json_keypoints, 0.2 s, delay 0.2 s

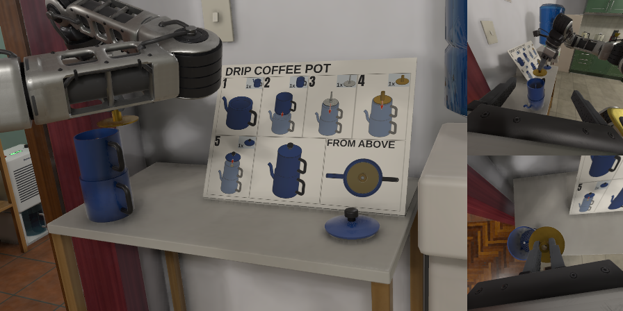R 434 -207 238, 40 -1 -91, -2 -100 0, 17. L 394 66 331, 6 -97 -24, -99 -1 -17, 110. Camera -447 -728 418, 91 30 -30, 28 -95 -11
{"right": {"points": [385.8, -205.4, 347.9, 434.6, -188.5, 238.1, 433.9, -225.0, 238.2]}, "left": {"points": [387.0, 182.6, 360.1, 329.6, 65.3, 320.3, 457.7, 67.2, 342.4]}}

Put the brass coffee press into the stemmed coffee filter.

{"right": {"points": [398.2, -151.5, 331.8, 445.7, -136.4, 222.1, 447.8, -156.8, 222.1]}, "left": {"points": [387.0, 182.8, 360.1, 329.6, 65.5, 320.5, 457.7, 67.4, 342.5]}}
